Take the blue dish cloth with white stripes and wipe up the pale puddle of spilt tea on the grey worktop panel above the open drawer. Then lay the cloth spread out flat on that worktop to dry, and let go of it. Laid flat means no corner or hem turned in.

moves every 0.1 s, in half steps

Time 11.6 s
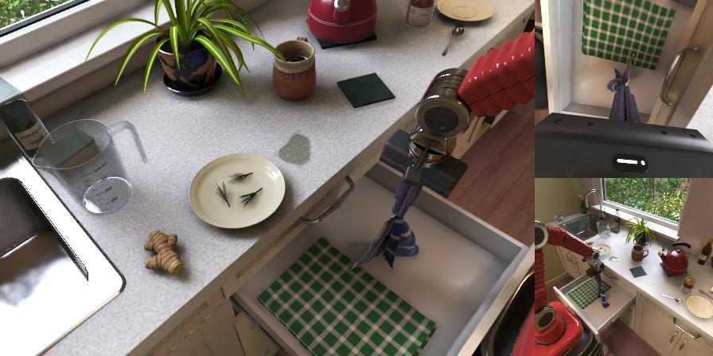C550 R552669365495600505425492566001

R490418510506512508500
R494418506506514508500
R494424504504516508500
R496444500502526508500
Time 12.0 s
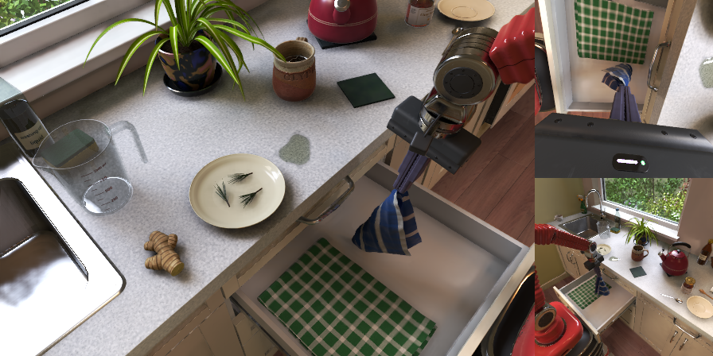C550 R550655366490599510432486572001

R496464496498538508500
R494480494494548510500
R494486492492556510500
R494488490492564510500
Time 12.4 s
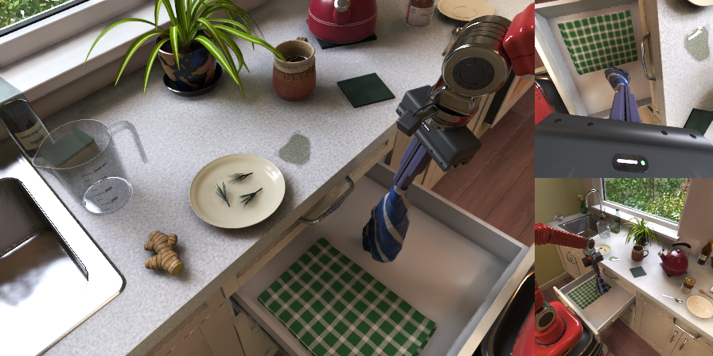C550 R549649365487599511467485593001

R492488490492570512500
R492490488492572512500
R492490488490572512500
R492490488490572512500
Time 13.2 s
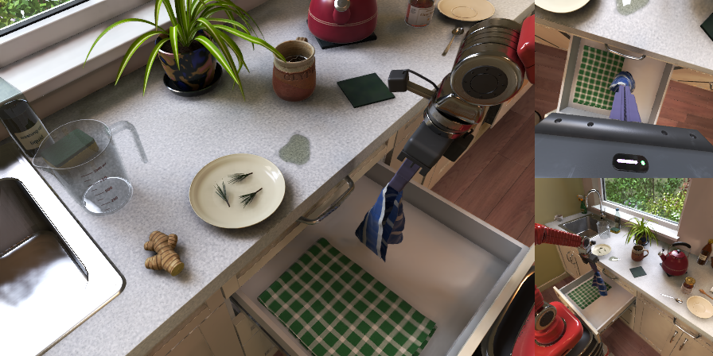C550 R545646360484597516568500573001

R490492492489572514500
R490494492489570514500
R490494492489570514500
R490494494487572515500
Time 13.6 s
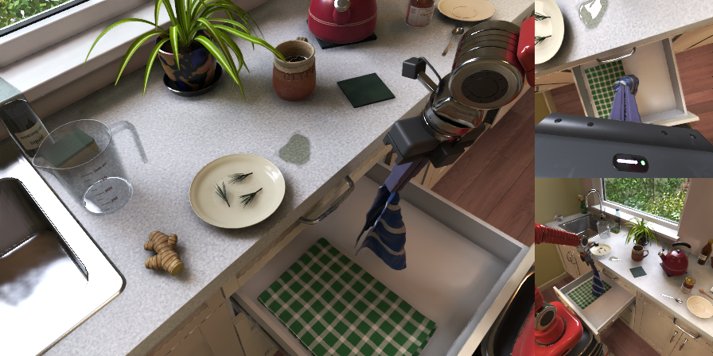C550 R543645359482597517595512529001

R490494496487572517500
R490496496489570516500
R490496494489568514500
R490496494489564514500
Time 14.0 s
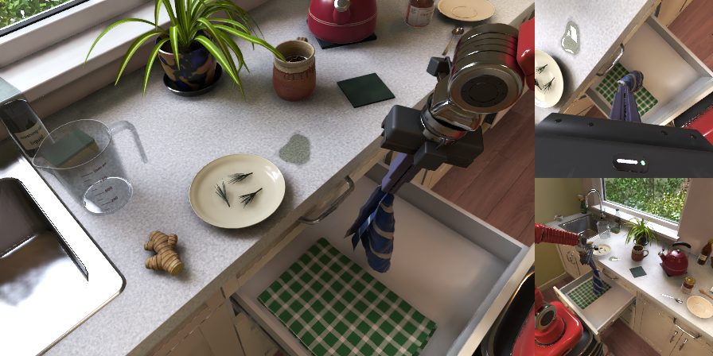C550 R541644358481596518595523477001

R492496496490556512500
R494496496492546510500
R494496498492538508500
R496496498494526506500
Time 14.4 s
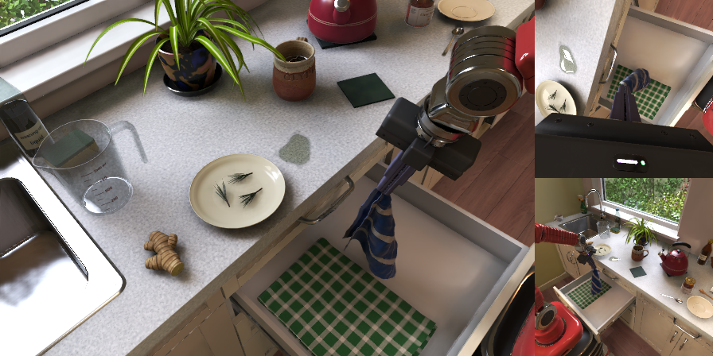C550 R539644357480596519580527447001

R498496498498516504500
R500498498500508502500
R500498500
hold
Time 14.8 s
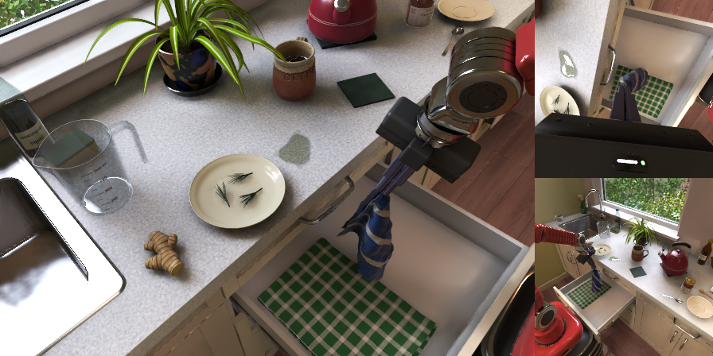C550 R539644357480596520577528443001

hold
hold
hold
R500496500
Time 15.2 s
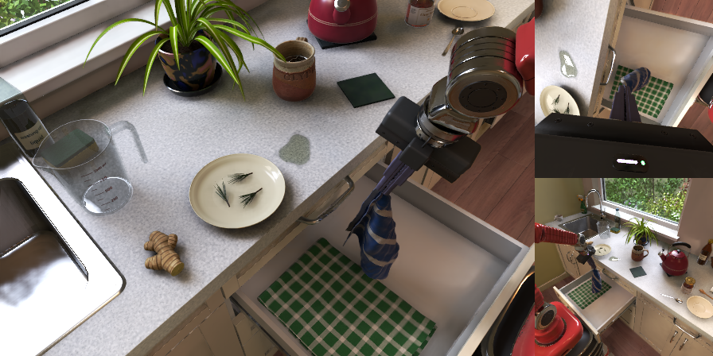C550 R539644357480596520577528443001

R500492500
R500490500
hold
hold
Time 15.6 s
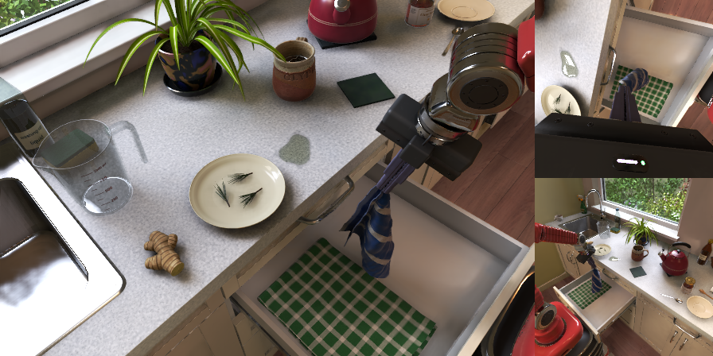C550 R539643357480596520577528443001

hold
hold
hold
hold
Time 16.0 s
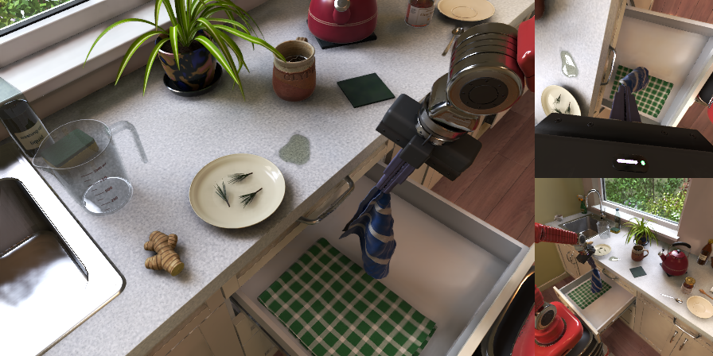C550 R539643357480596520577528443001

hold
hold
hold
hold
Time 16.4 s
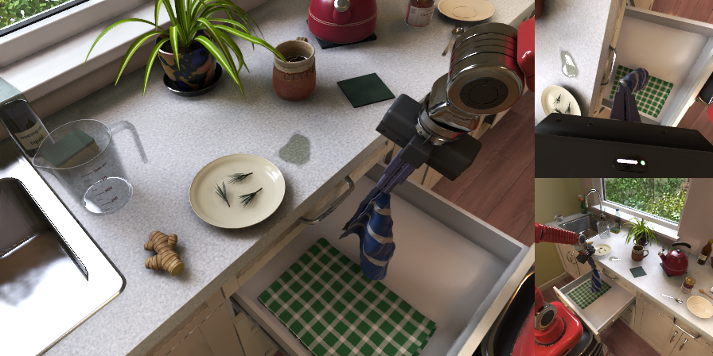C550 R539643357480596520577528443001

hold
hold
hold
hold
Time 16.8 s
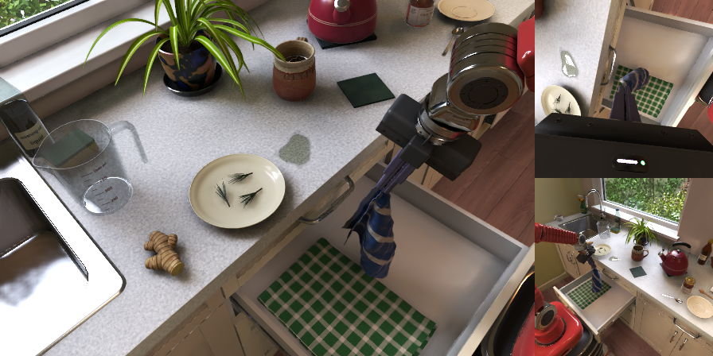C550 R539643357480596520577528443001

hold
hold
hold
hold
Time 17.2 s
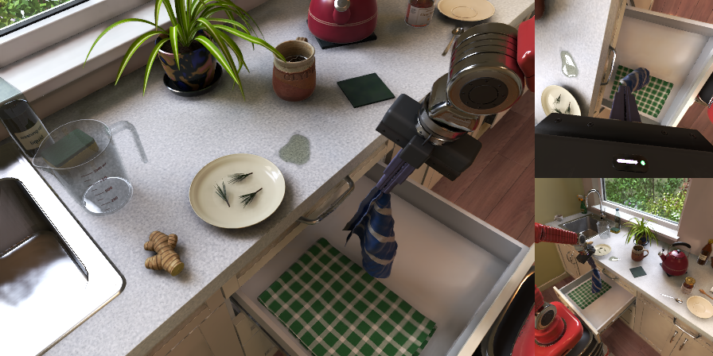C550 R539643357480596520577528443001

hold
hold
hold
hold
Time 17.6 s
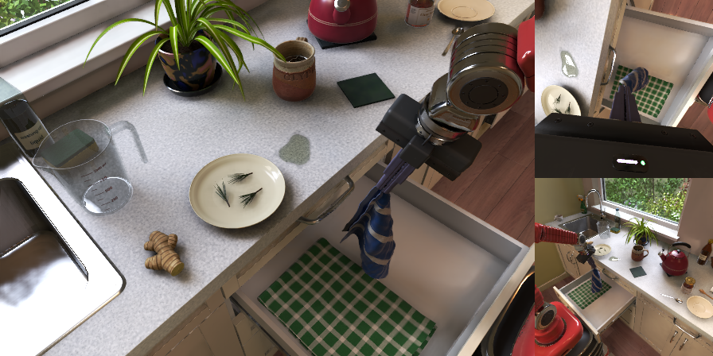C550 R539643357480596520577528443001

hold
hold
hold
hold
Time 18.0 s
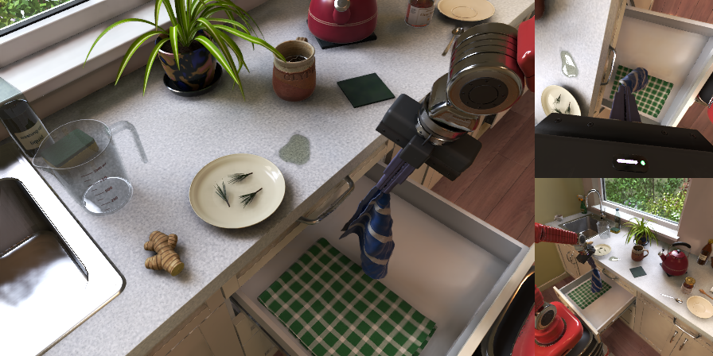C550 R539643357480596520577528443001

R500498500500494498500
R500498500502484496500
R500498502506476496500
R500498502508468494500
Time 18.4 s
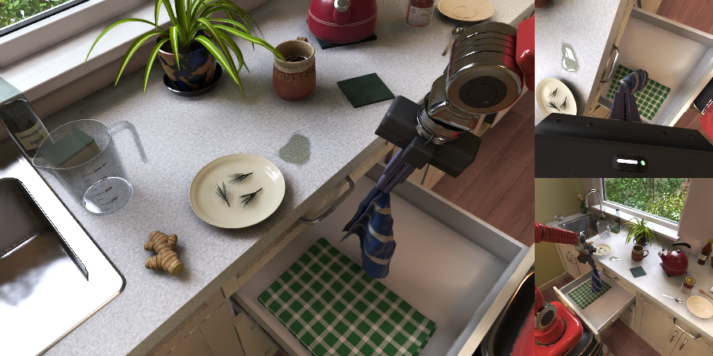C550 R539643358480596520585527455001

R500498502510458492500
R500500504512450488500
R500500504512444488500
R500500504512440488500
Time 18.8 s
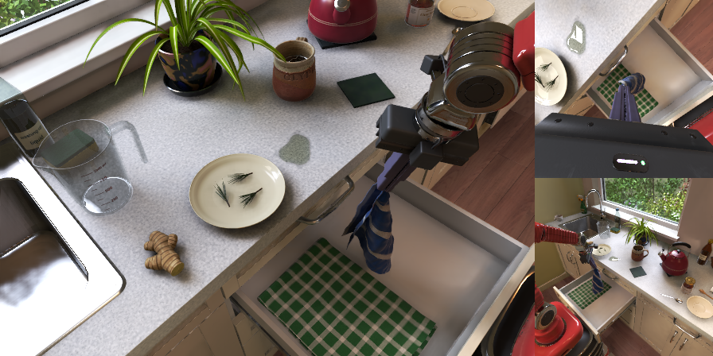C550 R539643358480596519597521492001

R500498504514438487500
R500498506514438487500
R500498506513438485500
R500500504513438485500
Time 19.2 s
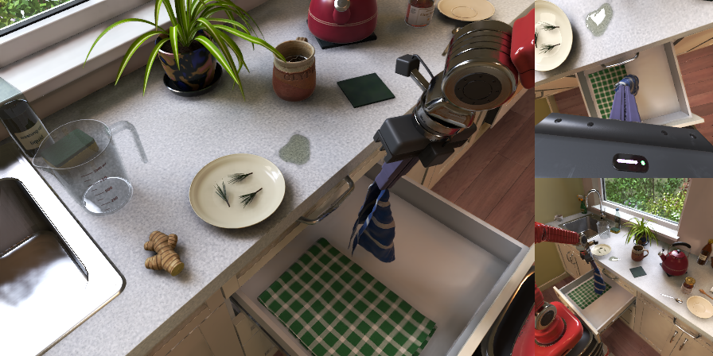C550 R539643359481596519594512533001

R500500504514438487500
R502500504514438487500
R502498504514438487500
R500498504514438487500
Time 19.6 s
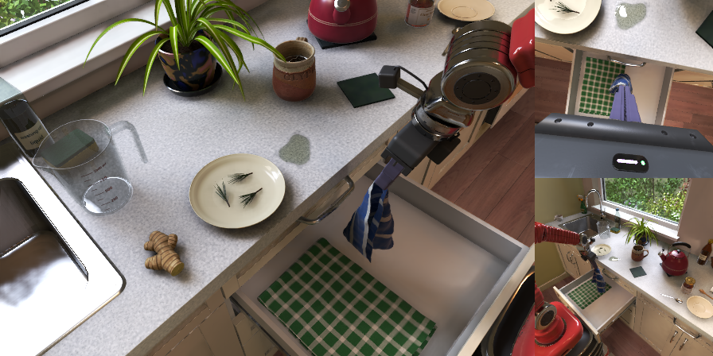C550 R539644360480596519565498576001

R500500504514438487500
R500500504513438485500
R500500504513438485500
R500498506514438487500
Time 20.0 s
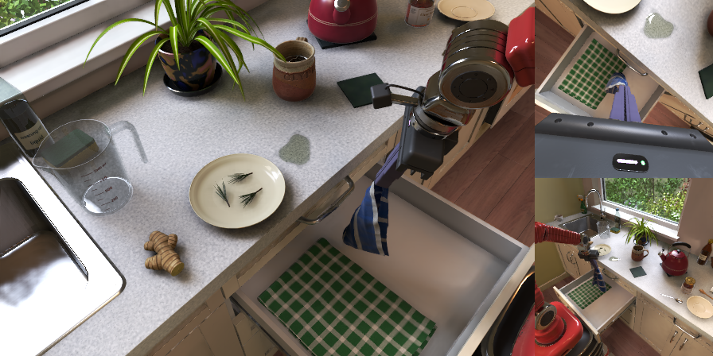C550 R539644361481596519529487595001

R500498506514438487500
R500500504514440487500
R500500504514442487500
R500500504514444487500
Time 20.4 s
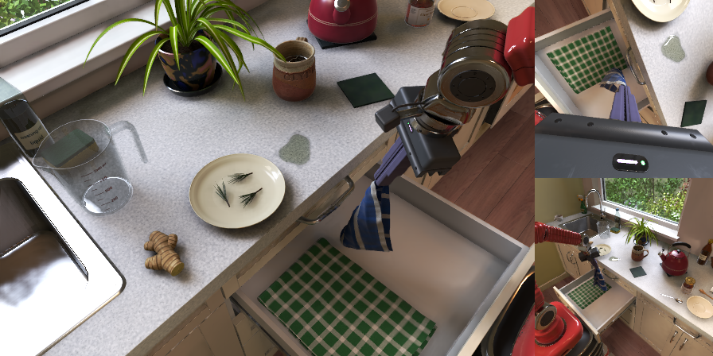C550 R539644362480596520484477596001

R500498504510454490500
R500498502508464492500
R500498502506472494500
R500500500504480496500
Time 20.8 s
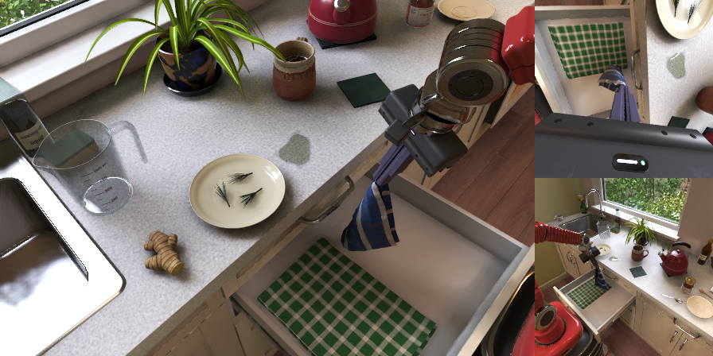C550 R539645363481596520454474585001

R500498500502490498500
hold
hold
hold
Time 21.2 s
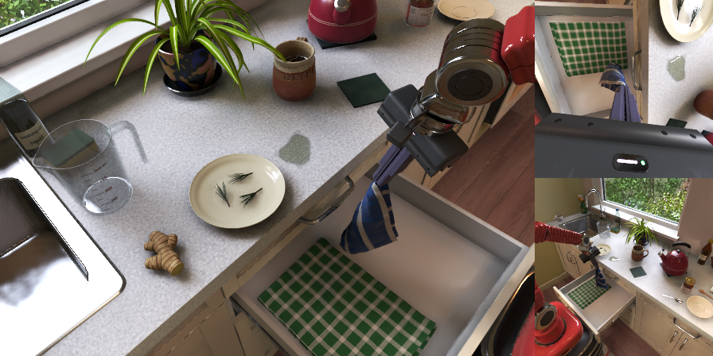C550 R539645363481596520451473583001

hold
hold
hold
hold
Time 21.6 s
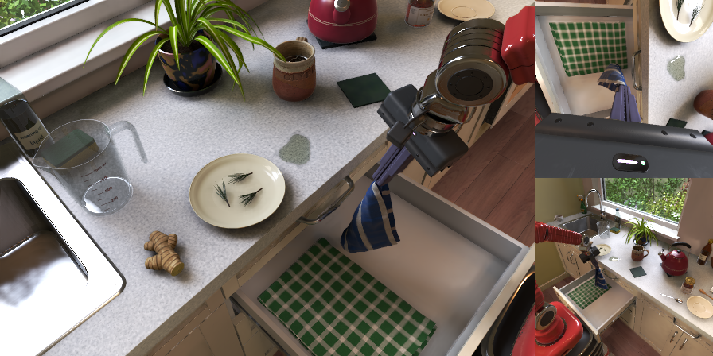C550 R539645363481596520452473583001

hold
hold
hold
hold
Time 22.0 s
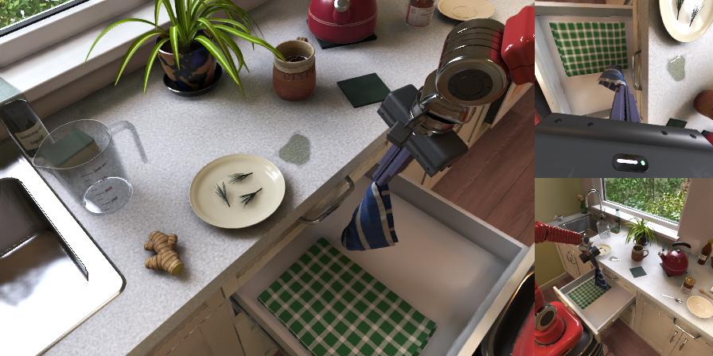C550 R539645363481596520452473583001

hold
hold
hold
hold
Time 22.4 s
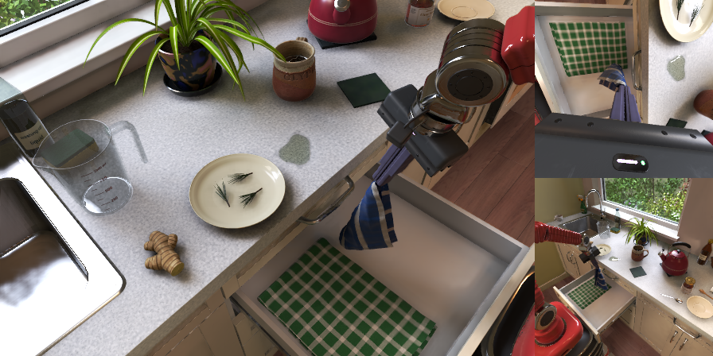C550 R539645363481596520452473583001

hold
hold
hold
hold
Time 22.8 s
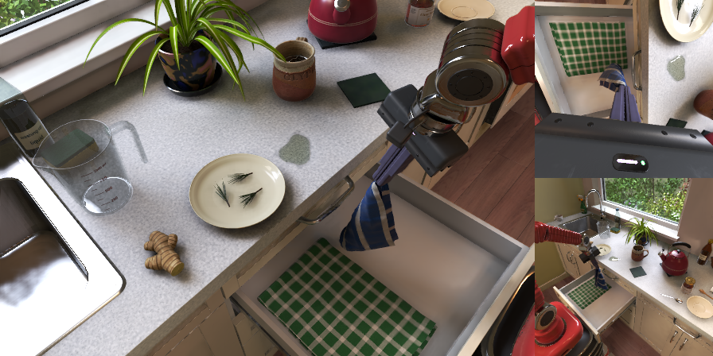C550 R539645363481596520452473583001

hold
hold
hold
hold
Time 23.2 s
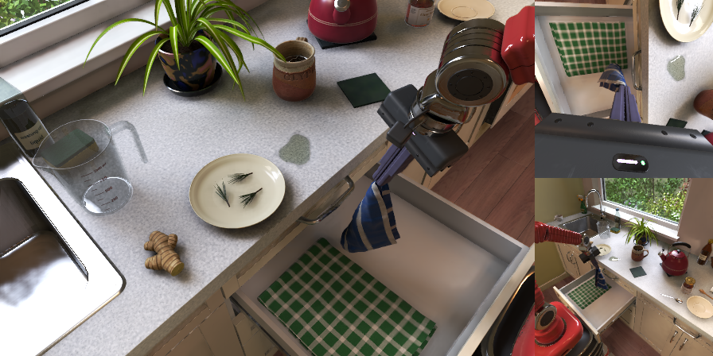C550 R539645363481596520452473583001

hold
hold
R492500508500496500500
R483504519502494500500
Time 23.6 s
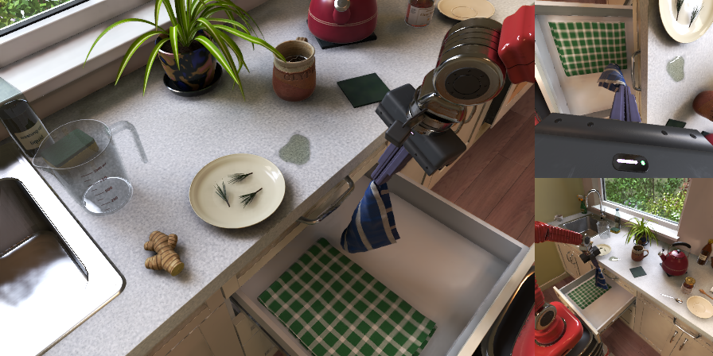C550 R538645363481596519451473583001

R473506529502490498500
R467506533502488498500
R463506535504488498500
R465506535504490498500
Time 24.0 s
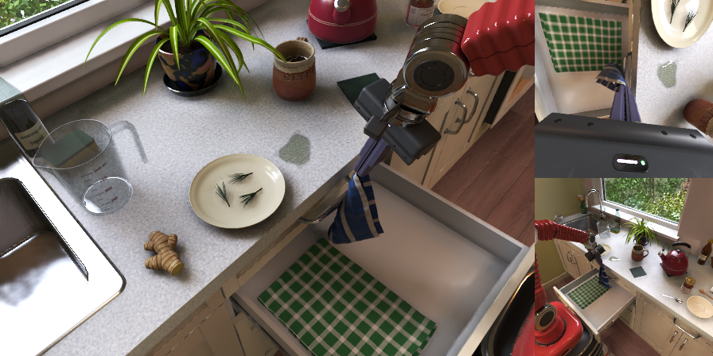C550 R530647371481596520443473578001

R467506533502492498500
R471504529502494500500
R475502525
R475502525
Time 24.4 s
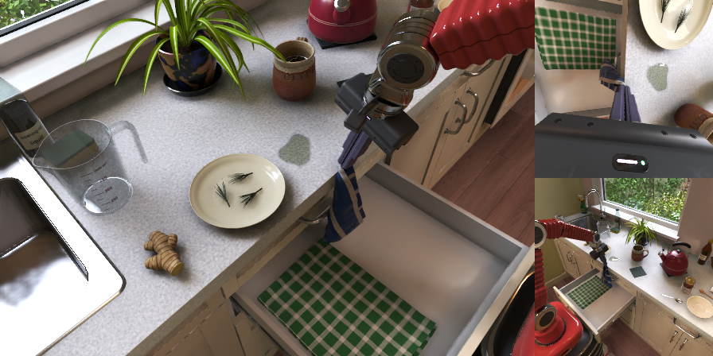C550 R524648377481596520440473576001

R477502525500498500500
R477500525
R477500523
R477500523502500502500
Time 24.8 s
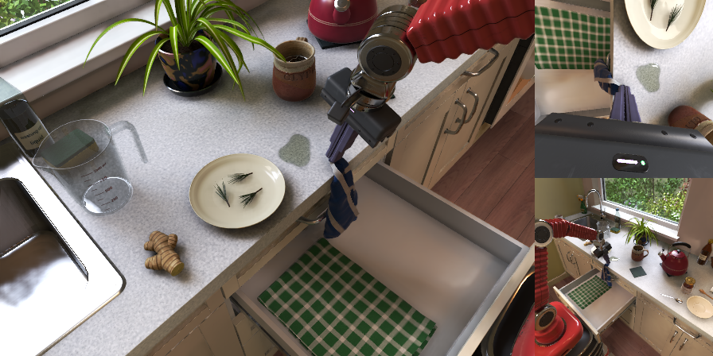C550 R519649383481596519440473575001

R479500523
R479498521
R479500521
R479498521502500502500
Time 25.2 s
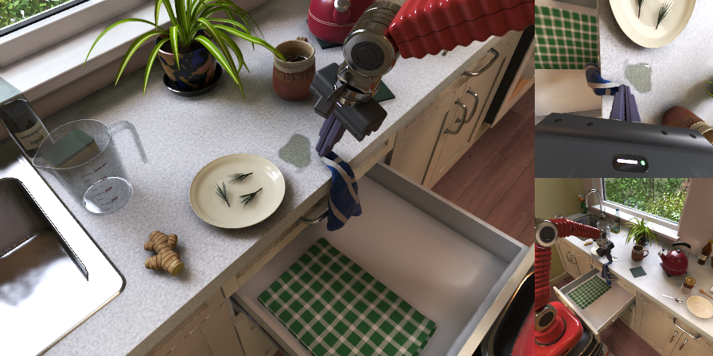C550 R514649387480596520440472575001

R483500519
R485498515502500502500
R490498508
hold
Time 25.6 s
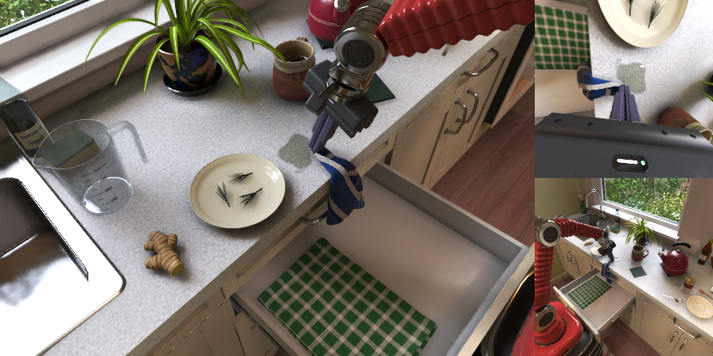C550 R512650390479596521440471575001

hold
hold
hold
hold
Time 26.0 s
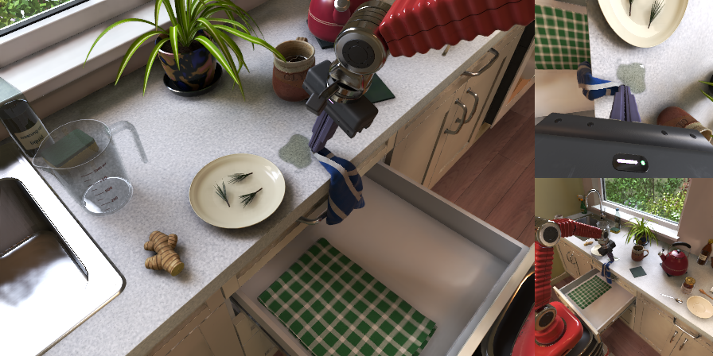C550 R512650390479596521441471575001

hold
hold
hold
R496498498502492498500
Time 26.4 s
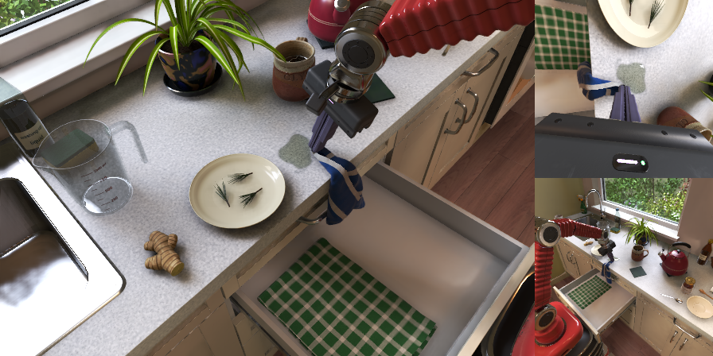C550 R512650390479596521440471574001

R490498494504486496500
R482498489506476494500
R477498485506470494500
R473498485508466494500
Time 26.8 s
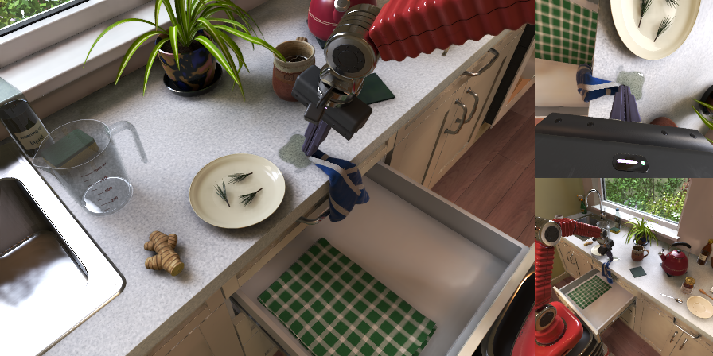C550 R507650388479596521426471561001

R472498487508466494500
R471498485506468492500
R472498487506472494500
R470498489506474496500
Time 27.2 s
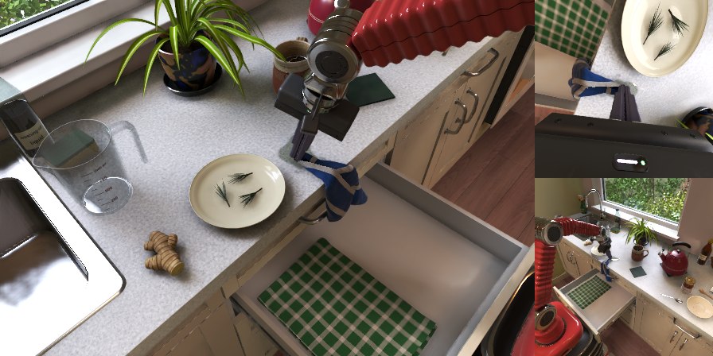C550 R502650385479596521414472543001

R470498489506474496500
R474498491506478496500
R482496495504484496500
R490498496502492498500
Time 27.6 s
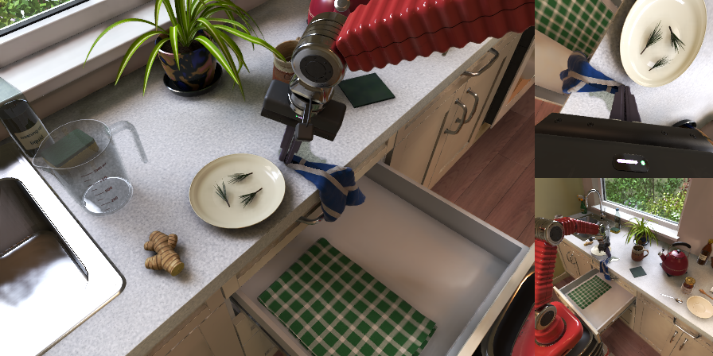C550 R496650383480596521407474527001

hold
hold
hold
hold
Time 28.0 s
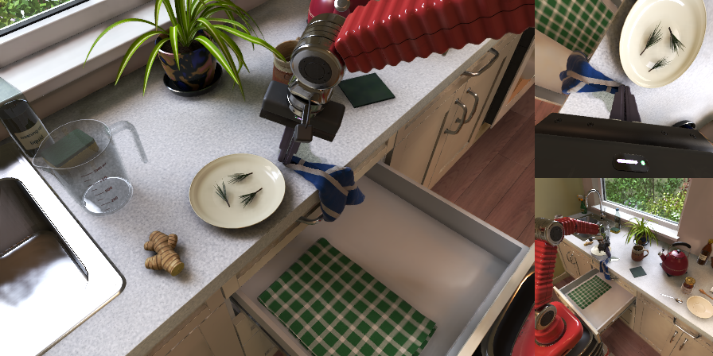C550 R496650383479596521407474527001

hold
R498498510
R499498520500502502500
R497498524502502502500
